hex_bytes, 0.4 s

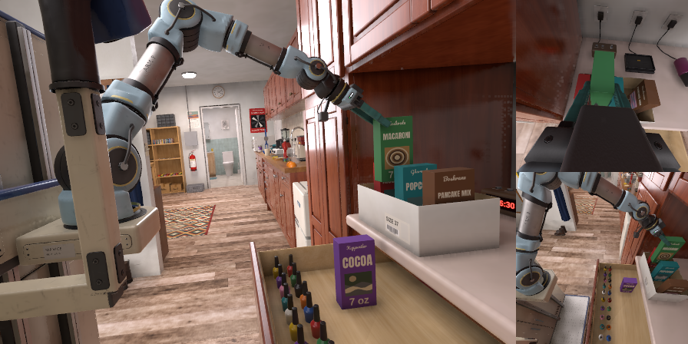R 352 -12 821, 79 62 6, 8 0 -100, 41. Camera 1171, -1 12 99, 100 8 0

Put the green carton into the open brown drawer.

5777F84C17FF80080184C
